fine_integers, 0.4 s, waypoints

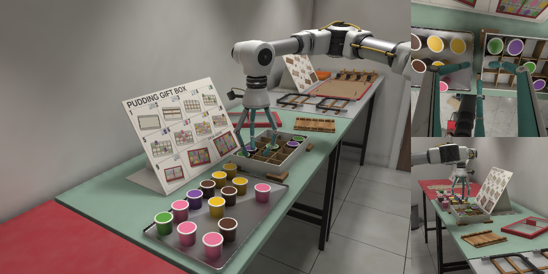R 539 -109 84, 1 1 -100, -48 -88 -1, 52, tips 0 -32 199, 28 16 200, -28 16 200. Base. Camera 204 710 482, 50 -79 -37, -85 -52 -4
53946,-10899,8448,-30364,7803,-82,5192,0,-3247,19921,2818,1612,19987,-2777,1617,19955,0,0,0

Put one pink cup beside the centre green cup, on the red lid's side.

46437,1698,7894,-30761,6181,1,5193,0,-3224,19995,2837,1611,19985,-2796,1617,19952,3,-19,1
